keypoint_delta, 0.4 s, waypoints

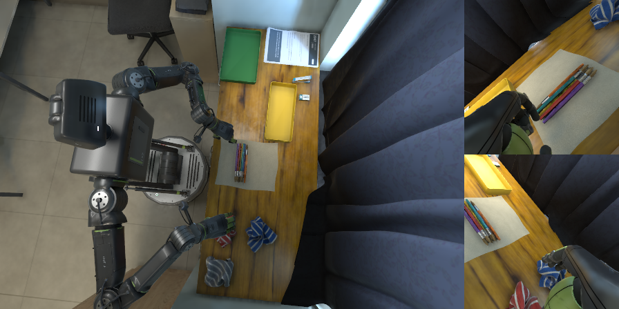R -62 971 -75, -1 100 0, 96 1 27, 96, tips 15 -12 123, 21 106 124, 4 106 125, -13 107 122, -28 104 102. L -39 1087 288, -2 100 -7, -95 1 31, 25, tips 16 -19 106, 17 -74 108, 6 -44 74, -10 -40 66, -21 -39 60. Base. Camera 1922, 0 98 20, 100 0 0

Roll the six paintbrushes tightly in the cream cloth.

R500500500500500500500500500 L500500500444500518556500482t500528517i502472517m497451550r496457555l496476543 B500500500
